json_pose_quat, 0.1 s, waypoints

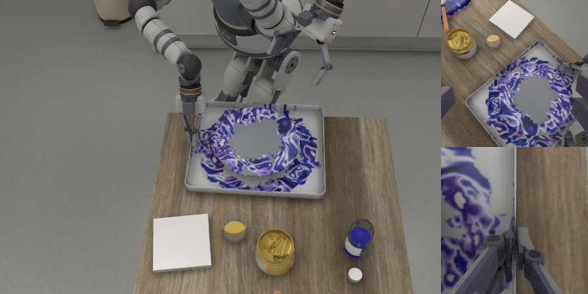R 420 222 34, 32 31 -90, 69 -72 0, 3. L 257 460 386, 58 -3 -81, 3 -100 6, 120. Camera 886 1008 1194, -35 -49 -80, -76 65 -6
{"right": {"position": [0.420, 0.222, 0.034], "rotation": [0.086, -0.904, -0.362, -0.211], "gripper": 0.003}, "left": {"position": [0.257, 0.460, 0.386], "rotation": [0.024, 0.952, 0.025, 0.304], "gripper": 0.120}}

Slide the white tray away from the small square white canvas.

{"right": {"position": [0.398, 0.227, 0.033], "rotation": [0.087, -0.901, -0.373, -0.205], "gripper": 0.000}}
